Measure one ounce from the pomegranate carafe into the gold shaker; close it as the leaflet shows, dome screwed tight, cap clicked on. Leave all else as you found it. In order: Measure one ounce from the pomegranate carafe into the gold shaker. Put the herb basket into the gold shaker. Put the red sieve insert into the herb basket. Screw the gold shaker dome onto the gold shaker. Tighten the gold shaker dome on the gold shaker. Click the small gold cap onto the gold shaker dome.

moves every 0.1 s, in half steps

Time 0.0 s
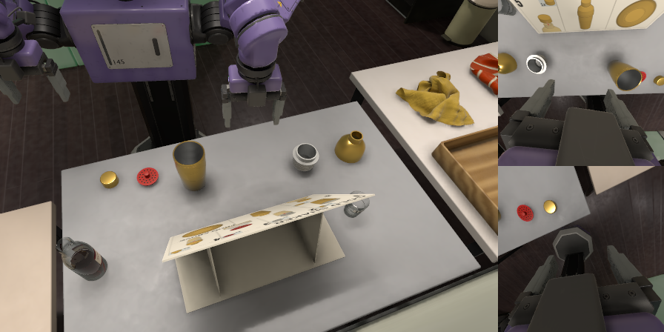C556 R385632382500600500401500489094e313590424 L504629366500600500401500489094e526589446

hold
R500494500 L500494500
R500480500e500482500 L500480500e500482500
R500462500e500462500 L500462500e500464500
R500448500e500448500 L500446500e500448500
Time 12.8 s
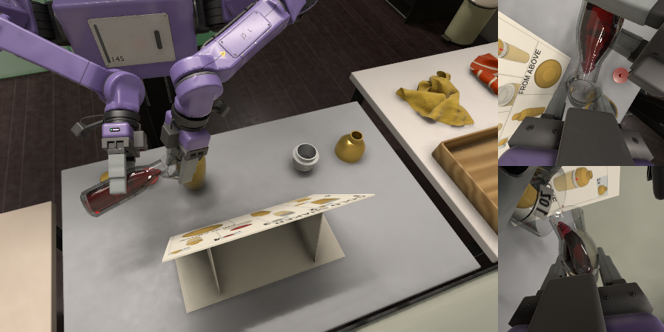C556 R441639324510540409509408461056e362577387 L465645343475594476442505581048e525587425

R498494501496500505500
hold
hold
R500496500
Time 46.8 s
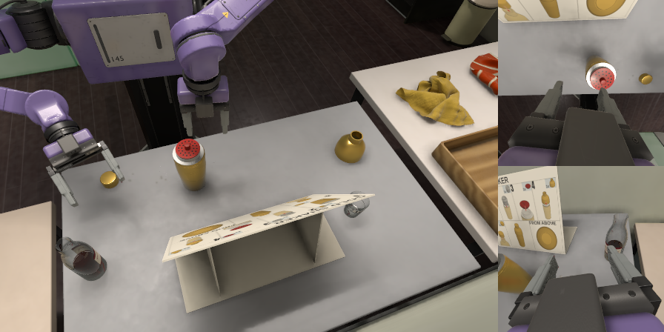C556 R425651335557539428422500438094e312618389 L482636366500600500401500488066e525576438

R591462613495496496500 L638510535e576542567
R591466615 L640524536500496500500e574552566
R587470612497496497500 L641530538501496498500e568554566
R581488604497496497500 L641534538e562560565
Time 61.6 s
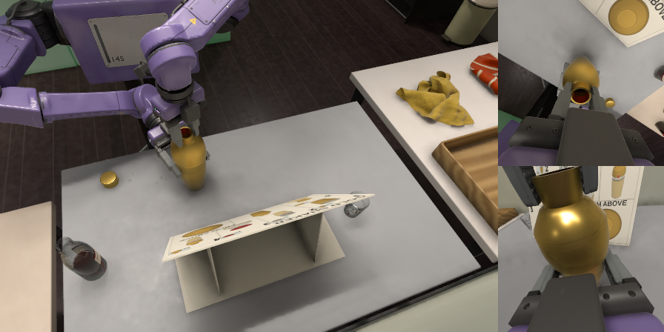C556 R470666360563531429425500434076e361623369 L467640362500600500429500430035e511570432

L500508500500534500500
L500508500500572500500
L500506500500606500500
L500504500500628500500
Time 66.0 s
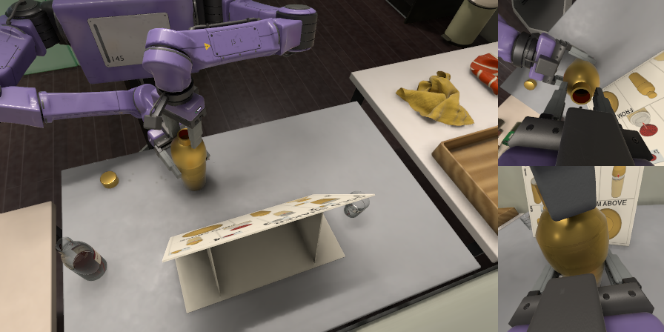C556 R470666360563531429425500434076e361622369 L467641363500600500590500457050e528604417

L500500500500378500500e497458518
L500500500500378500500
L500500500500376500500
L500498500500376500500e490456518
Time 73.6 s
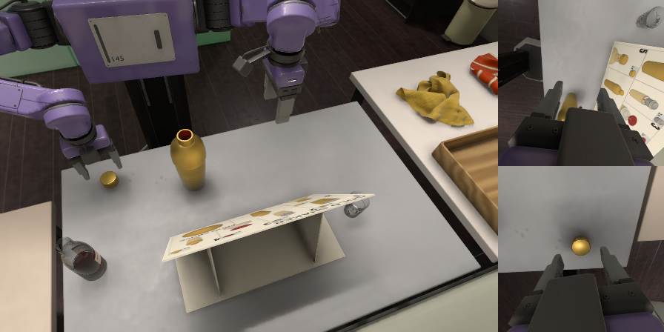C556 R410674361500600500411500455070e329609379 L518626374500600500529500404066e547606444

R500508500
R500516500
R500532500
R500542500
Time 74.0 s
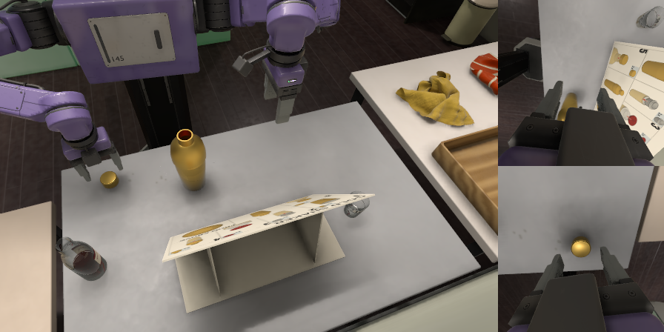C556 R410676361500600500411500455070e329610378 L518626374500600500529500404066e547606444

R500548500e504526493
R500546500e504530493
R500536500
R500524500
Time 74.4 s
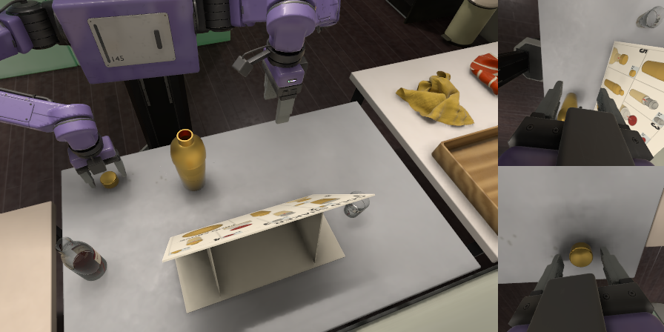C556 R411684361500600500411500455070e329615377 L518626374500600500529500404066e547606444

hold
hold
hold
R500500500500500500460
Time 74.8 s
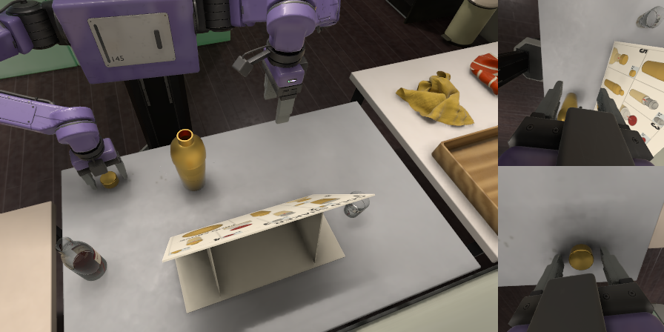C556 R411686361500600500411500455070e329615377 L518626374500600500529500404066e547606444

R500500500500500500460
R500500500500500500460
R500500500500500500490
R500500500500500500490
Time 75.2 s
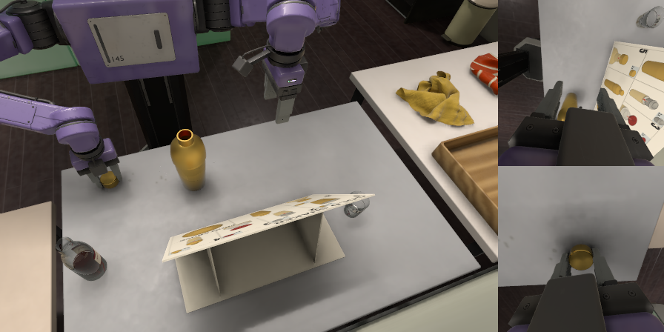C556 R411686361500600500411500455042e329615377 L518626374500600500529500404066e547606444

R500500500500500500490
hold
hold
hold
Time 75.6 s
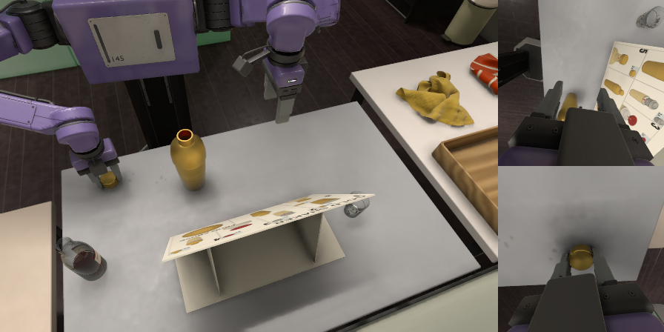C556 R411686361500600500411500455042e329615377 L518626374500600500529500404066e547606444

hold
R500494500
R500484500
R506466502
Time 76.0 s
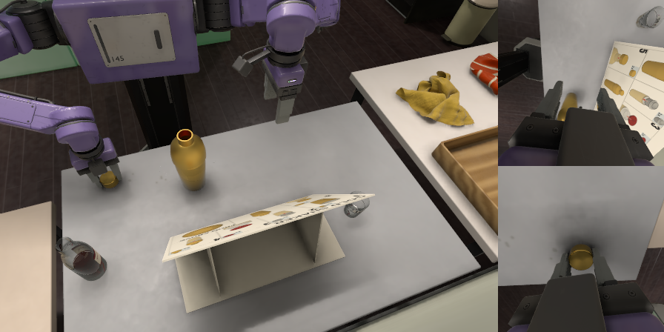C556 R411685361500600500411500455042e329615377 L518626374500600500529500404066e547606444

R516446501
R533422502e528460496
R550404500e544452492
R565390501e559442493
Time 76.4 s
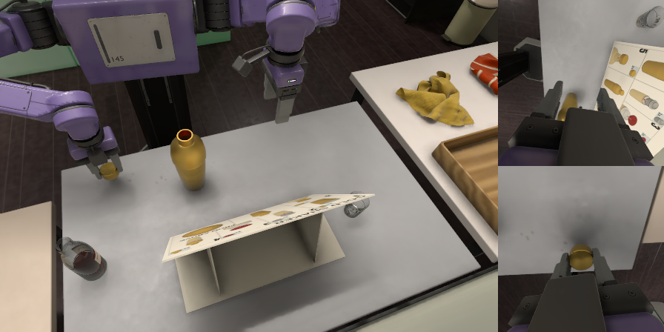C556 R415673361500600500411500455042e333608377 L517626374500600500529500404066e547606444

R577386502e573436495
R585384503e584434498
R591388502e591438502
R594390501e596440508
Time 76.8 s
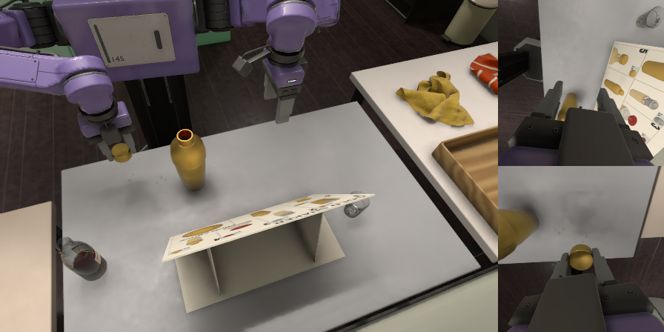C556 R430652361500600500411500455042e347597376 L518626374501600500529500404066e547606444

R596394502e600446514
R600404501e605454519
R602418501e610464523
R602438501e610478525
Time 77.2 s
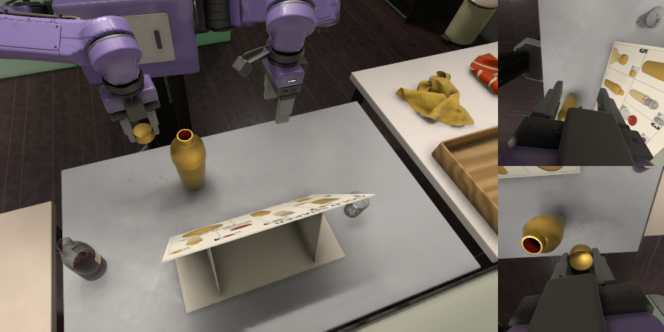C556 R447635361500600501411500455042e366588379 L517626374501600500529500404066e547606444

R596458502e603490525
R585482503e592502521
R571498500e576510517
R550508500e555512510
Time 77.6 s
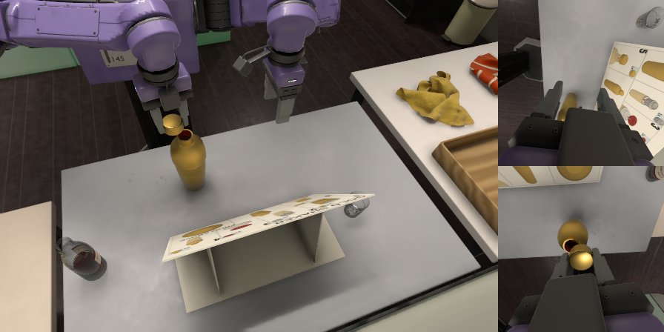C556 R463629362500600500411500455042e383587384 L518626374500600500529500404066e547606444

R532510499e534510506
R515506498e518506503
Re508502500
hold
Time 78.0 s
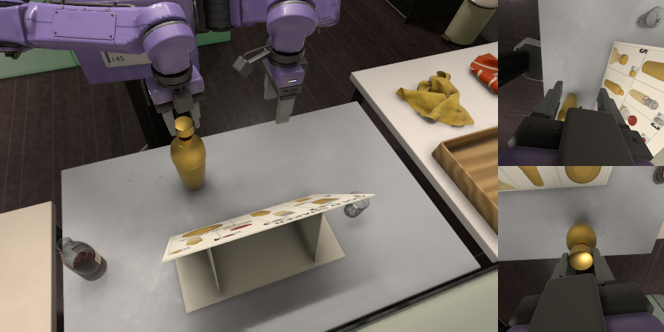C556 R468630362500600500411500455042e388589385 L518626374500600500529500404066e547606444

hold
R498504499
R498508501
R498516501
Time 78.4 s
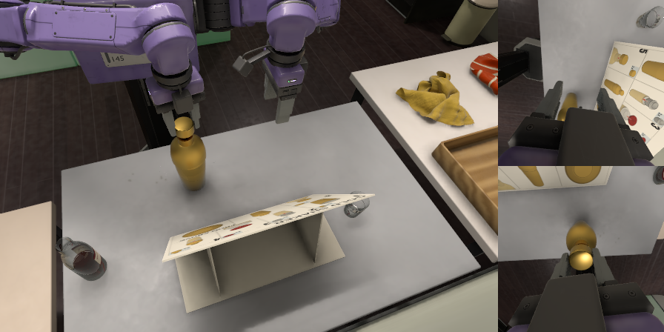C556 R467631362500600500411500455042e387589384 L518626374500600500529500404066e547606444

R497522503
R499524502
R499522502
R500514500
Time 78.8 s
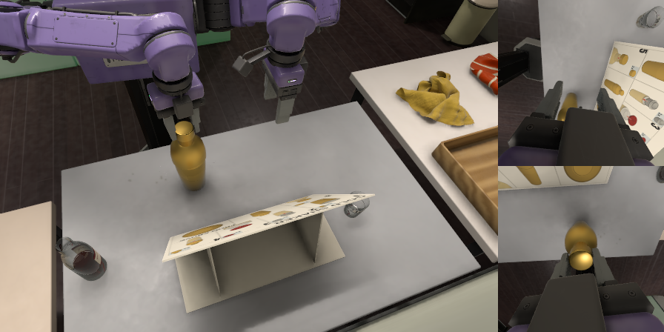C556 R467635362500600500411500455042e386590383 L518626374500600500529500404066e547606444

R500510500
hold
hold
L500500500
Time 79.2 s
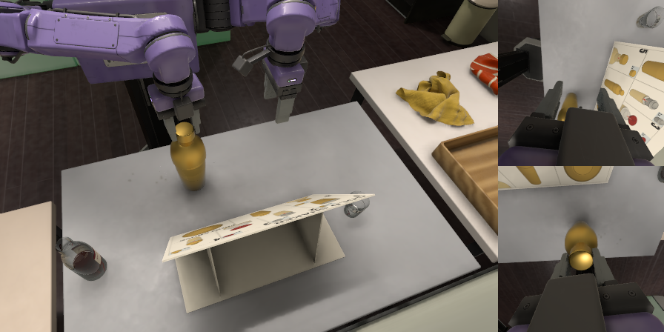C556 R467635362500600500411500455042e386590383 L517626374500600500529500404066e547606444

hold
hold
R500504500
R500500500
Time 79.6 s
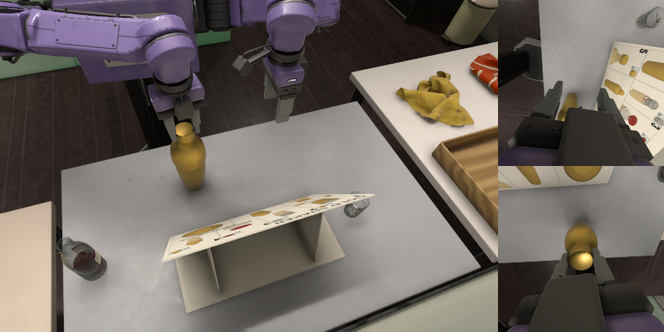C556 R467635362500600500411500455042e386590383 L518626374500600500529500404066e547606444

R498498499
hold
R498500501
R499502502
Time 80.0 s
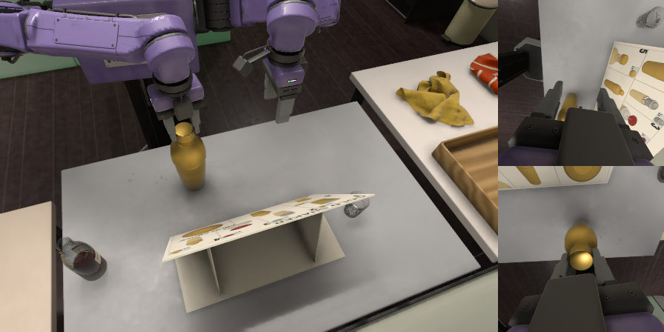C556 R467635362500600500411500455042e386590383 L518626374500600500529500404066e547606444

R499504502
R500506500
hold
hold
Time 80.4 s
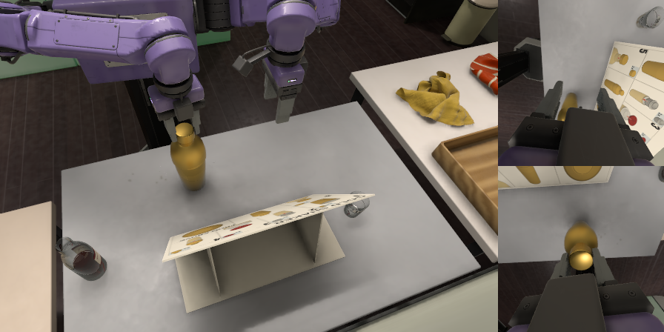C556 R467636362500600500411500455042e386590383 L518626374500600500529500404066e547606444

hold
R500502500
R500508500
R500514500e500510494
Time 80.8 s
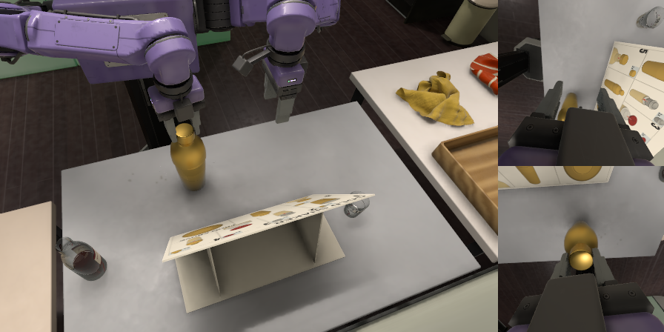C556 R467637362500600500411500455042e386590383 L518626374500600500529500404066e547606444

R498520499e498512491
R498522499e498514491
R498524499e498512491
R500526500
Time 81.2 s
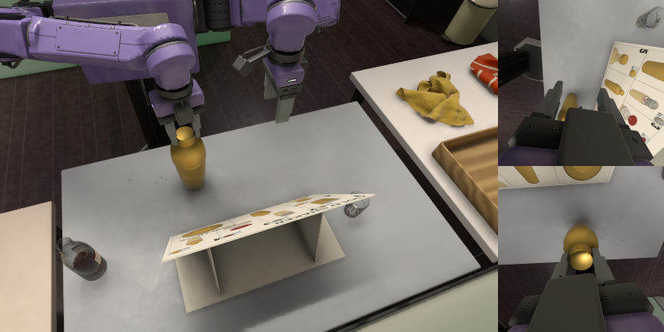C556 R467639362501600500410501455042e385592382 L517626374500600500529500404066e547606444

R500534500
R501536498
R501540498
R501540498501500502500
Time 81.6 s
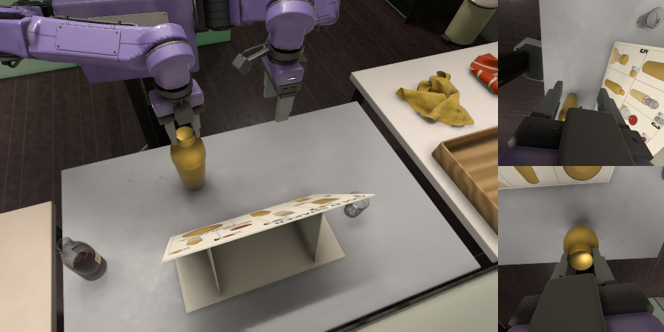C556 R467639362501600499410501455042e385592381 L517626375501600500529499404066e547606444

hold
hold
R501536498
R500528500
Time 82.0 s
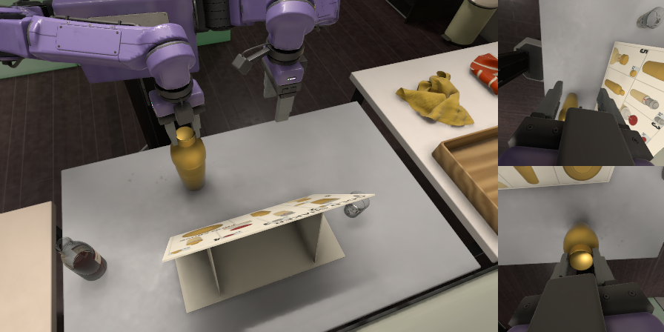C556 R467639362501600499410500456042e386592382 L517626375501600500529499404066e547606444

R500518500
R500508500
R500502500
R498496499
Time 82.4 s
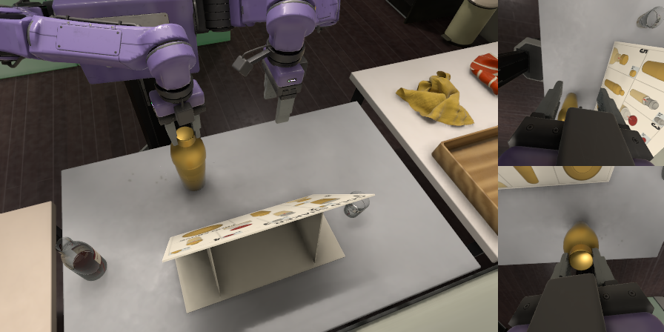C556 R467639362500600500410500456042e386591382 L518626374500600500529500404066e547606444

hold
hold
R500496500
hold
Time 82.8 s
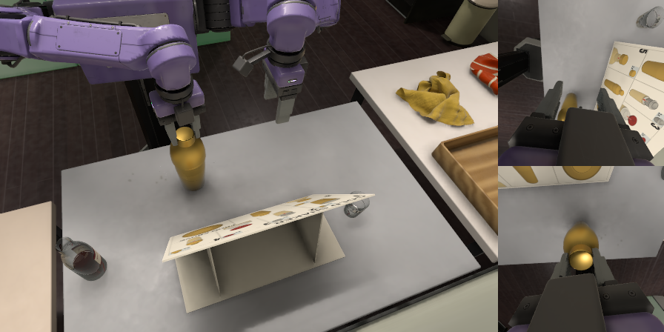C556 R467639362500600500410500455042e386591382 L518626374500600500529500404066e547606444

hold
hold
R499498502
R499496502500500500528
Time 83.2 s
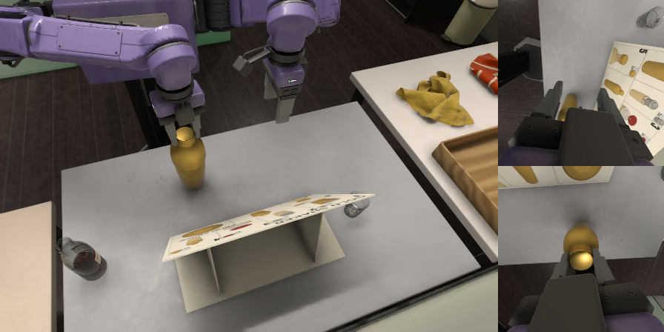C556 R467639362500600500410500455042e386591382 L518626374500600500529500404066e547606444

R498484501
R492468500e495492503
R476452495e480484502
R457442489500500500524e465478500
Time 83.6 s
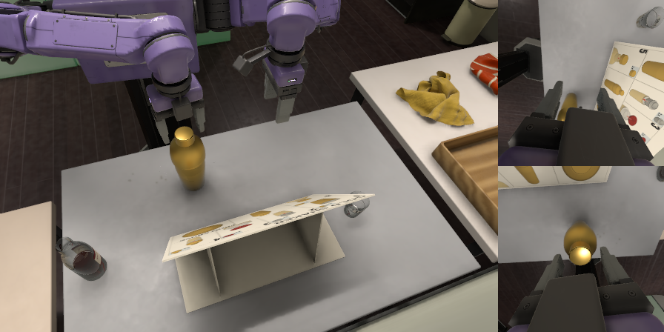C556 R466635362500600500410500455070e385590383 L518626374500600500529500404066e547606444

R432440484e440472499
R412446482e421472497
R398450478e411476496
R396456477e411480498
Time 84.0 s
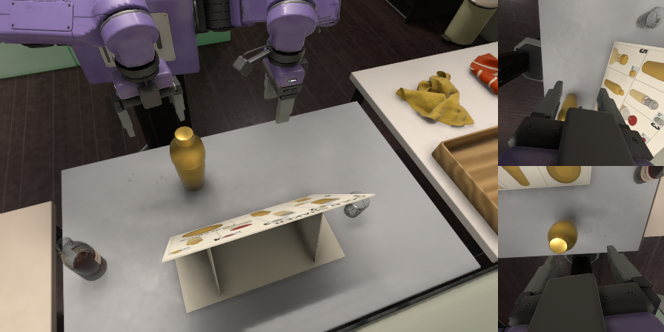C556 R452624359500600500411500455094e373585382 L518626374500600500529500404066e547606444

R408462479e422486502
R424470483e438490504
R447478488
R465486492
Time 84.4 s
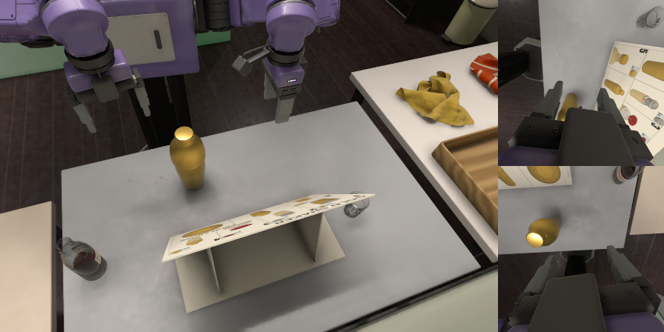C556 R438619356500600500411500455094e360583383 L517626374500600500529500404066e547606444

R482492497
R492498498
hold
hold
